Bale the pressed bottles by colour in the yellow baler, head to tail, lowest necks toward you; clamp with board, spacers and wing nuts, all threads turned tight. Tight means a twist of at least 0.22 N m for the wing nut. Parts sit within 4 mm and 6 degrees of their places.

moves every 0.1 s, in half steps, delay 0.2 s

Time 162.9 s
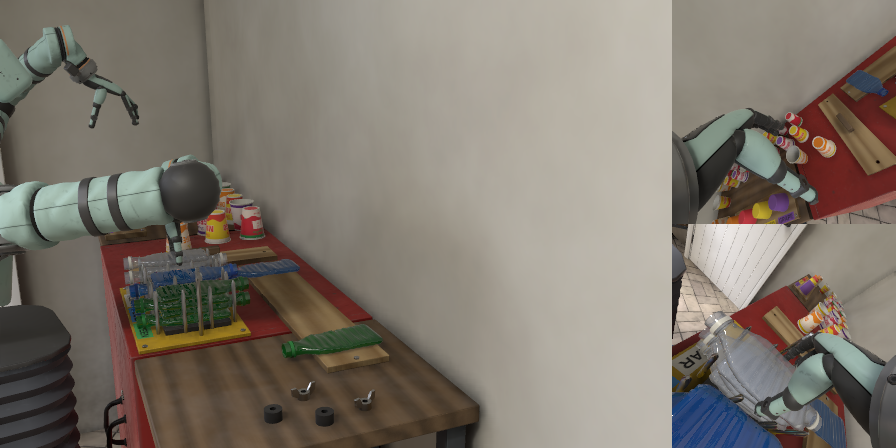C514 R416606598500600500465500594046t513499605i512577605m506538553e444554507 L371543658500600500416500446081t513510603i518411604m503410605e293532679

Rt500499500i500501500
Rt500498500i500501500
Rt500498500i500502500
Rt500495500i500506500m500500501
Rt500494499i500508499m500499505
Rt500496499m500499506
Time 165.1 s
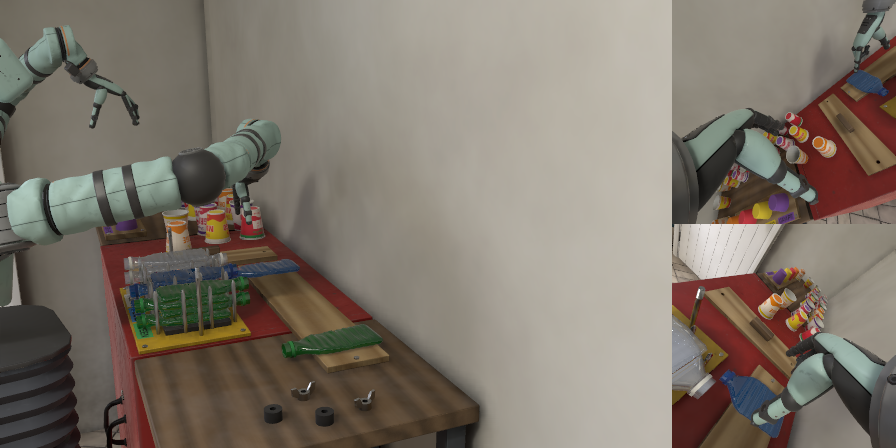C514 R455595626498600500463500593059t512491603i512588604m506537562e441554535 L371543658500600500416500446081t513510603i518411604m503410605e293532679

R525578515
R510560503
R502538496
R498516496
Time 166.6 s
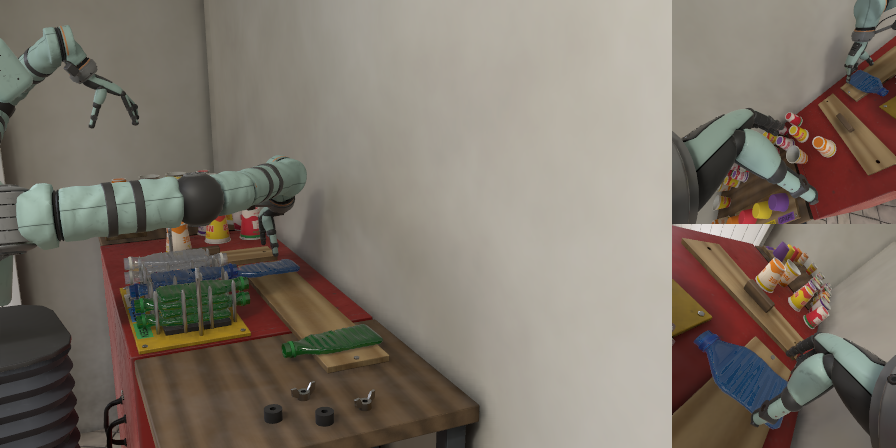C514 R461611629500600500463500593059t512491603i512588604m506537562e439564543 L371543659500600500416500446081t513510603i518411604m503410605e293532679

hold
R498506498
R498520498500498500500
R496536498500496500500
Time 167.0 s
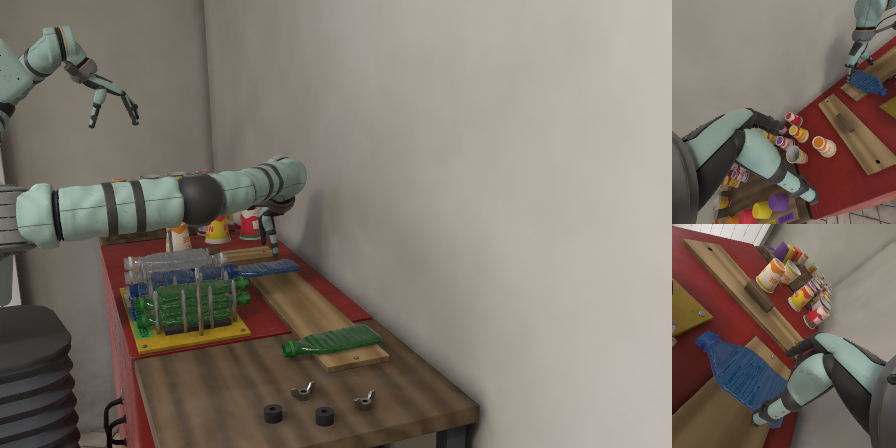C514 R461612629500600500463500593059t512491603i512588604m506537562e439565543 L371543658500600500416500446081t513510603i518411604m503410605e293532679

R496546498500496500500
R498538496500496500500
R496524496
R496510498
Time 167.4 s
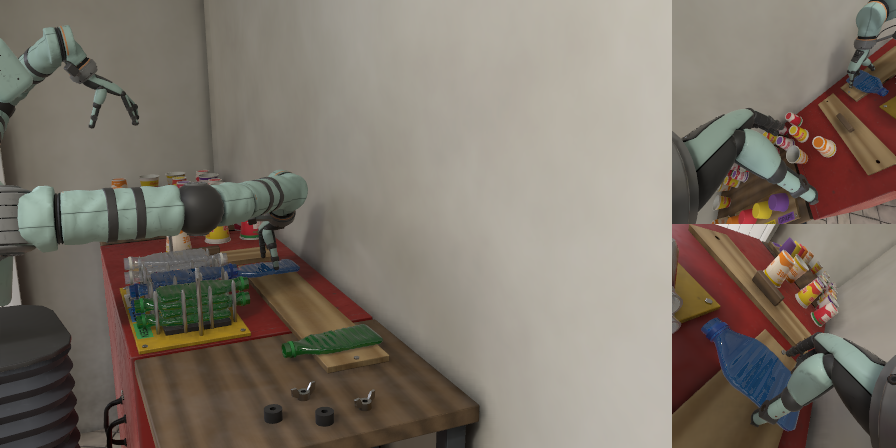C514 R460622629500600500460500592059t512491603i512588604m506537562e438570545 L371543659500600500416500446081t513510603i518411604m503410605e293532679

hold
R498496496
hold
Rt500507501i500497501
Rt500509501i500495501
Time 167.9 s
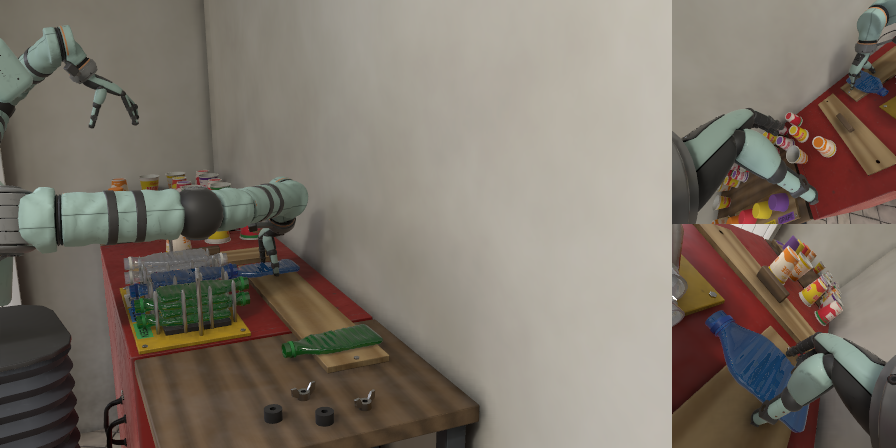C514 R460622629500600500460500592059t512491603i512588604m506537562e438571545 L371543658500600500416500446081t513510603i518411604m503410605e293532679

hold
Rt500506500i500494500
Rt500501500i500497500
Rt500505501i500495502
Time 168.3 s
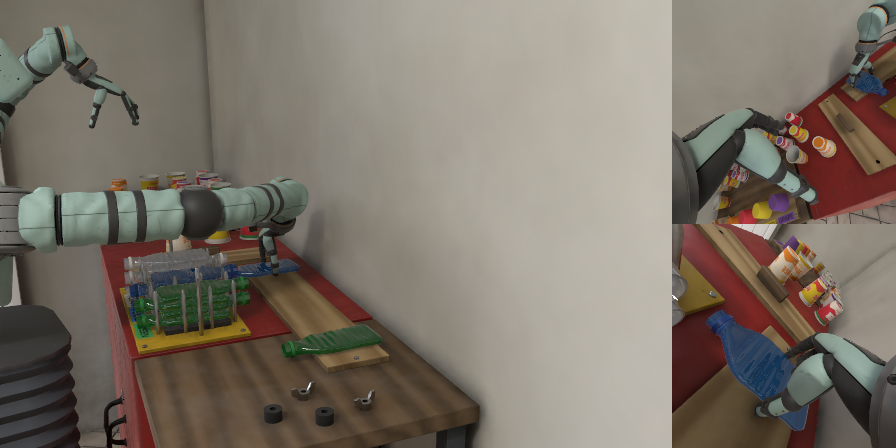C514 R460622629500600500460500592048t513499604i512582605m506537562e438571545 L371543659500600500416500446081t513510603i518411604m503410605e293532679

Rt500509501i500492502m500500497
hold
R498494496i501492501
R498484496m500500497
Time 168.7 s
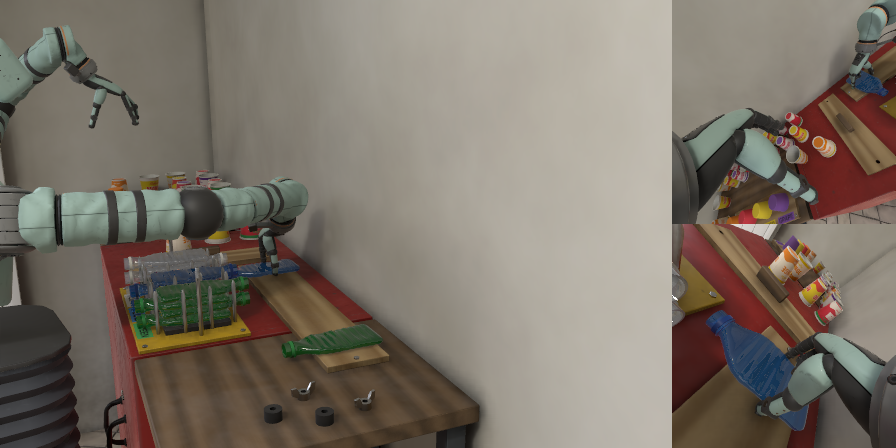C514 R460622629500600500460500592046t512500605i512581606m506537560e438571545 L371543658500600500416500446081t513510603i518411604m503410605e293532679

R498468498
R496440498i500494501m500500497
R496416496
R493396488t501508501m500500497
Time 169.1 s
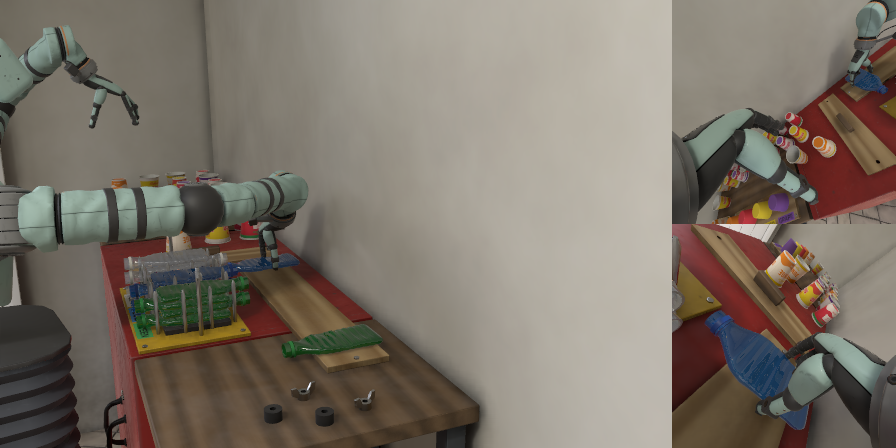C514 R460615629500600500460500592045t512501605i513580606m506537557e439567544 L371543659500600500416500446081t513510603i518411604m503410605e293532679

R483388477
R467398450
R448422423m500501498
R433454402500502502500
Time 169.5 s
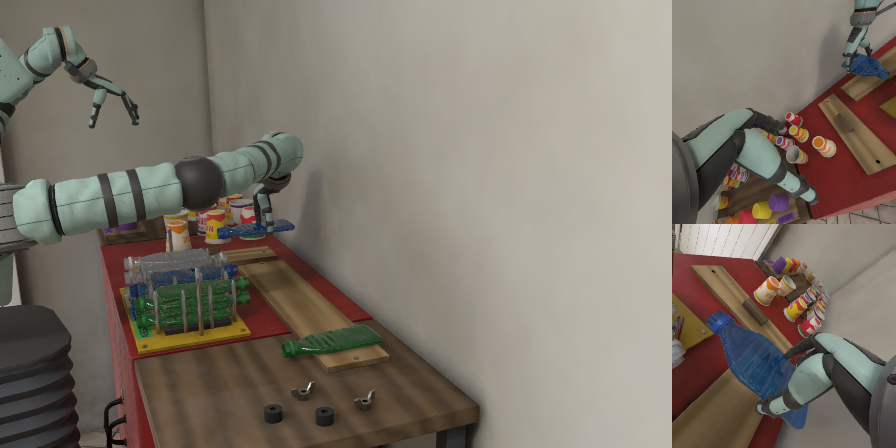C514 R455591622501600500461500592045t513501605i513581606m506537554e441554536 L371544659500600500416500446081t513510603i518411604m503410605e293532679

R426480392500502502500
R424494390500502502500
R424498392
R424502392e482488393
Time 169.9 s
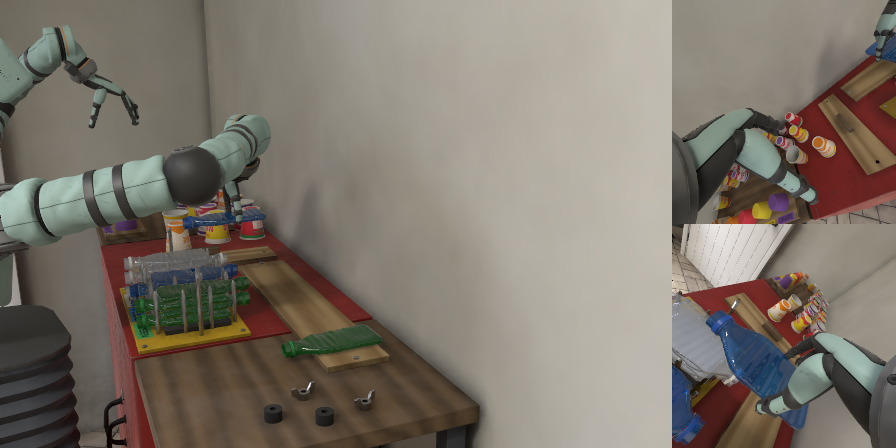C514 R439587599501600501463500593046t513501605i513581606m506538553e443549509 L371543658500600500416500446081t513510603i518411604m503410605e293532679

R428508396498500502500e471484398
R442530419e476498423
R461552448e489520453
R483548475e497518482
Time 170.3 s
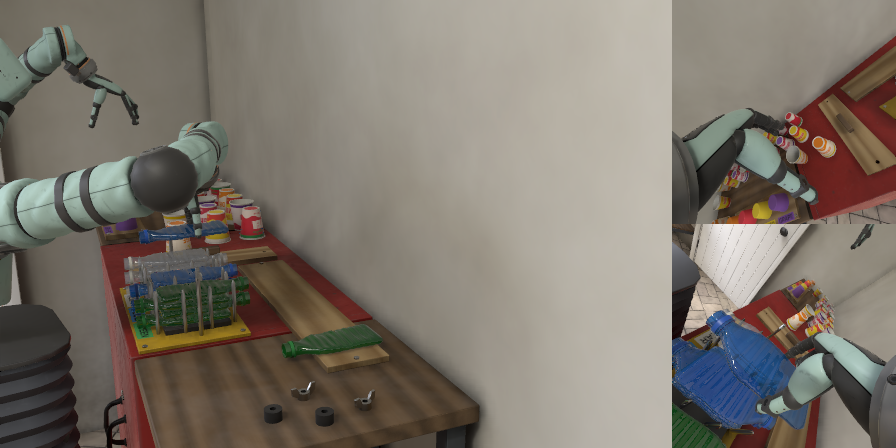C514 R425592579501600501463500593046t513501605i513581606m506538553e438547487 L371543658500600500416500446081t513510603i518411604m503410605e293532679

R494534492500500502500
R498516498
R496504500
hold
